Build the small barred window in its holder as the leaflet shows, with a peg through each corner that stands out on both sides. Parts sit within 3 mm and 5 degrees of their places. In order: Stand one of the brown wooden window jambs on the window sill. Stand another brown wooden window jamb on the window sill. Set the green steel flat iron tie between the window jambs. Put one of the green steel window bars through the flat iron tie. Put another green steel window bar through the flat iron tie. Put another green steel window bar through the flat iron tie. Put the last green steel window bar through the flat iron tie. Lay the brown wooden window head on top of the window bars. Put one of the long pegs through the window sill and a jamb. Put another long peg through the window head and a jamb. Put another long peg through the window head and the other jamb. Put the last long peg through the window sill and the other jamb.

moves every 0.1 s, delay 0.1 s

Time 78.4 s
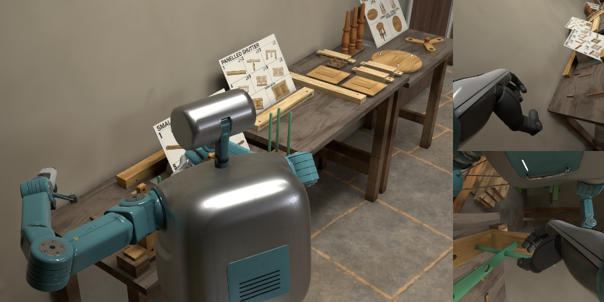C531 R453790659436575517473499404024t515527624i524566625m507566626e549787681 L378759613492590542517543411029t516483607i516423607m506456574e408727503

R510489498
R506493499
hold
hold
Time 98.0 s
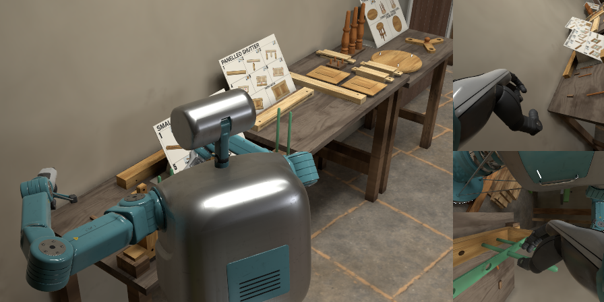C531 R462791669440576524475511404023t515527624i524563625m507566626e555785682 L378759613492590542517543411029t516483607i516423607m506456574e408727503

R510486496
R507491497
R504495498
hold
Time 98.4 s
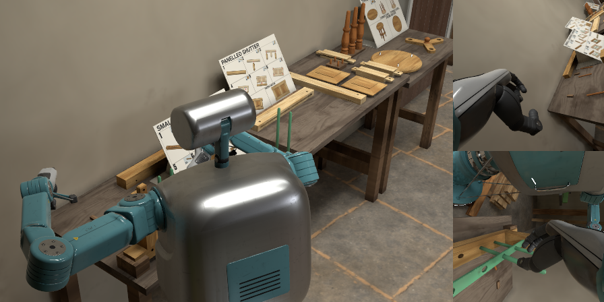C531 R466786667440576524475511404024t515527625i524566626m506566625e557783684 L378759613492590542517543411029t516483607i516423607m506456574e408727503

hold
hold
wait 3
R509497507499503501500
R518493516499507502500
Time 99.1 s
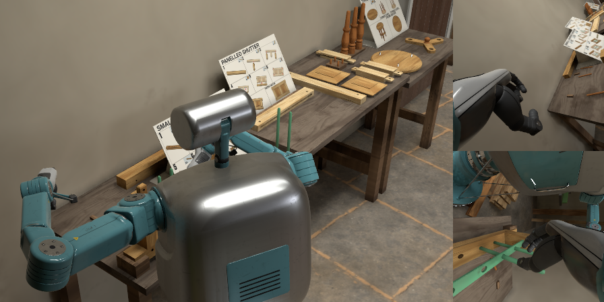C531 R466786667440576524475510404024t515527625i524566626m506566625e557782684 L378759613492590542517543411029t516483607i516423607m506456574e408727503

R528488525499511503500
R534485530498514503500
R538484534498516503500
R540484536498516503500
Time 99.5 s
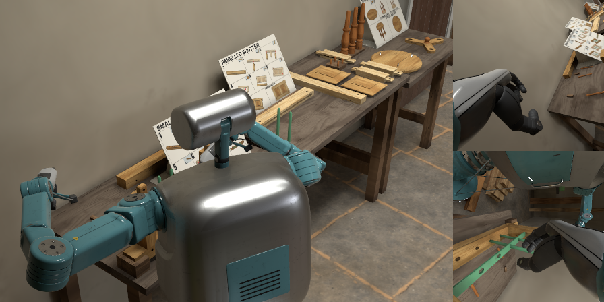C531 R478780679442574533458507409024t515527625i524566626m506566625e570781683 L378759613492590542517543411029t516483607i516423607m506456574e408727503

R540486537498516503500
R539489538498517502500
R538493540499518502500
R537496542499518503500
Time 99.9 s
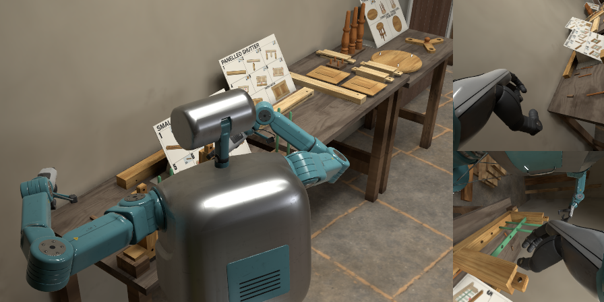C531 R495775695448573544438502422024t515527625i524566626m506566625e588776678 L378759613492590542517543411029t516483607i516423607m506456574e408727503

R536499543499518503500
R534502543499519502500
R533505544499519502500
R533507545499519502500
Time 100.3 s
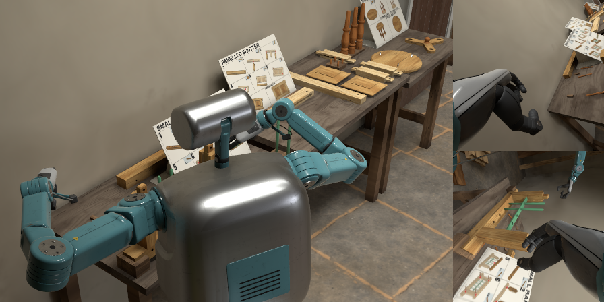C531 R510775713458572555419498441024t515527625i524566626m506566625e600772672 L378759613492590542517543411029t516483607i516423607m506456574e408727503

R533508545499518502500
R533509544500518502500
R533510544501519501500
R533512543501519500500
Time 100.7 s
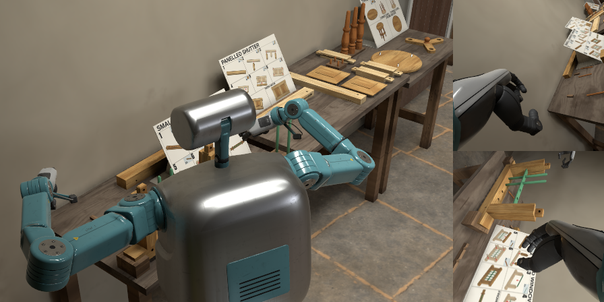C531 R524779732471572563407495464024t515527625i524566626m506566625e606770667 L378759613492590542517543411029t516483607i516423607m506456574e408727503

R533513542502518499500
R533514542503518499500
R533515542503518499500
R533517541504518498500
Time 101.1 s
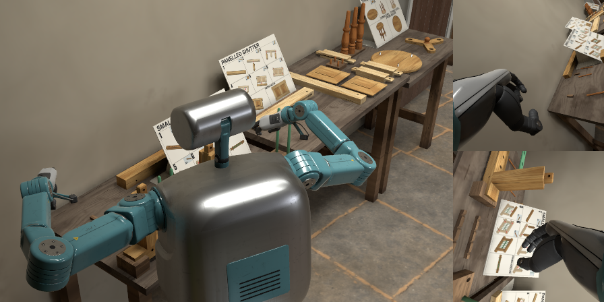C531 R539784751489570570401496489024t515527625i524566626m506566625e607770666 L378759613492590542517543411029t516483607i516423607m506456574e408727503

R534517541504517497500
R533517540504517497500
R530516536504516498500
R525514531504514498500
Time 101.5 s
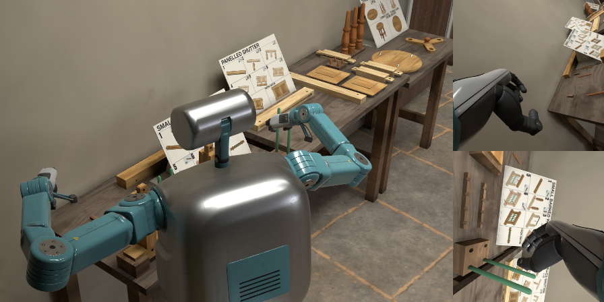C531 R554791768509567574401498513024t515527625i524566626m506566625e604772668 L378759613492590542517543411029t516483607i516423607m506456574e408727503

R518510523503510498500
R511506515502506499500
R505503508501503499500
hold
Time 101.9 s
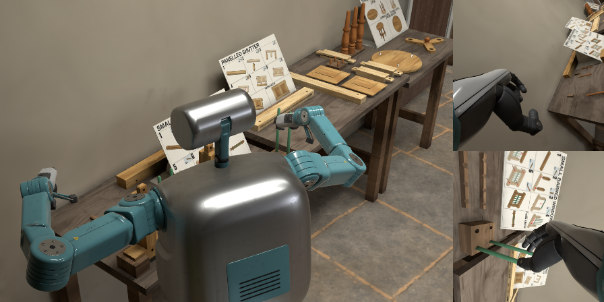C531 R561794776519564574403499526024t515527625i524566626m506566625e600774671 L378759613492590542517543411029t516483607i516423607m506456574e408727503

hold
hold
hold
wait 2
R502506508
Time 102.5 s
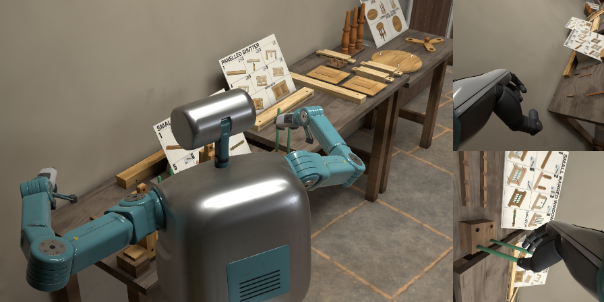C531 R561795777520564574403500526024t515527625i524566626m506566625e599774671 L378759613492590542517543411029t516483607i516423607m506456574e408727503

R504513516500501501500
R504517519
R504516518
R504512515
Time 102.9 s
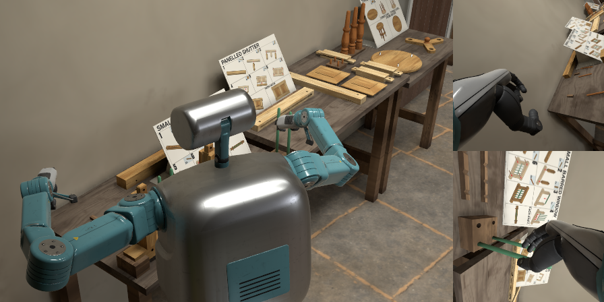C531 R563800783520564574404499527024t515527625i524566626m506566625e595776674 L378759613492590542517543411029t516483607i516423607m506456574e408727503

R503509511
R502506506
hold
hold
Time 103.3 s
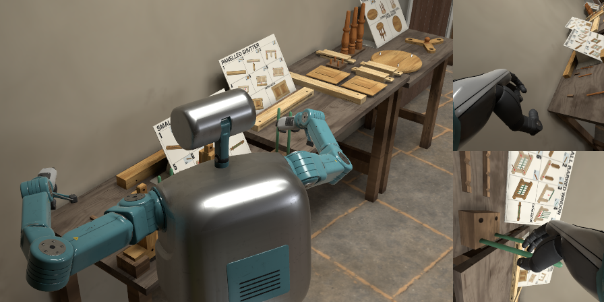C531 R564803787520564574404499527024t515527625i524566626m506566625e590776677 L378759613492590542517543411029t516483607i516423607m506456574e408727503

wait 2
Rt500505500i500497500m500497500
Rt500507500i500494500m500495500
Rm500495500
Rt500506500i500494500m500495500
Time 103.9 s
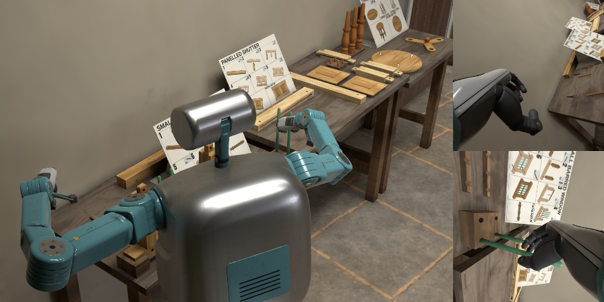C531 R564803787520564574404499527015t515532625i524562626m506563626e590776677 L378759613492590542517543411029t516483607i516423607m506456574e408727503

Rt500506500i500494500m500495500
Rt500506500i500494500m500494500
Rt500501499i499499499m500497499
Rt500507497i499497498
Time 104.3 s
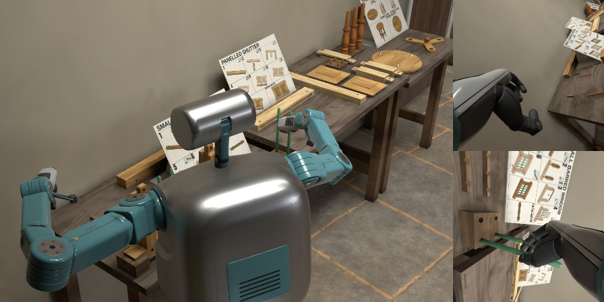C531 R564803787520564574404499527007t515535626i525557626m507558626e590776677 L378759613492590542517543411029t516483607i516423607m506456574e408727503

Rt501512496i499495498m500497498
Rt501515495i499494498m500495497
Rt501513496
Ri498493498m499494497
hold
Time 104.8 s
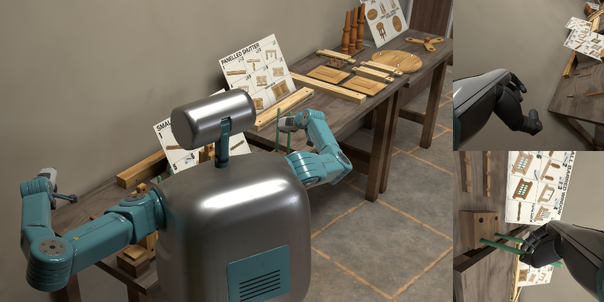C531 R564803787520564574404499527006t515537624i524557625m507558625e590776677 L378759613492590542517543411029t516483607i516423607m506456574e408727503

hold
R500489500
R499479500
R500472500
R498471498
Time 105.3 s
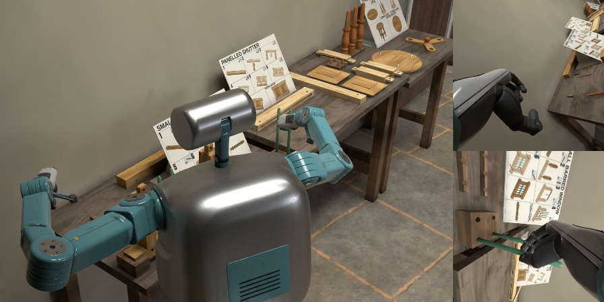C531 R564799787520564574404499527006t515537625i524557626m506558625e591775677 L378759613492590542517543411029t516483607i516423607m506456574e408727503

R492468495500497501500
R483467490500493502500
R472468483500488502500
R464470478500485502500
